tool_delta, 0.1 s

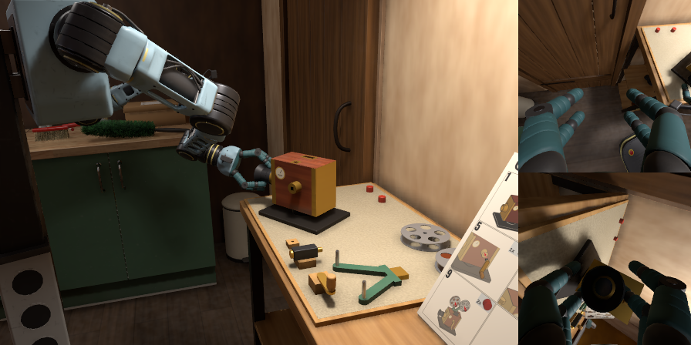R -1 364 1108, 91 36 -19, 40 -87 29, 64, tips 19 -40 131, 19 40 131, -19 24 132, -19 -26 132. L -135 248 1381, 64 76 6, 11 -1 -99, 57, tips 19 37 131, 19 -37 131, -19 -37 131, -19 37 131. Base. Camera 456, -1 31 95, 100 5 0

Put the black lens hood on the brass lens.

R497500504499500499501t500500500i500500499m500487497r500514496 L500500500500500500501t500500500m500500500r500500500 B500500500
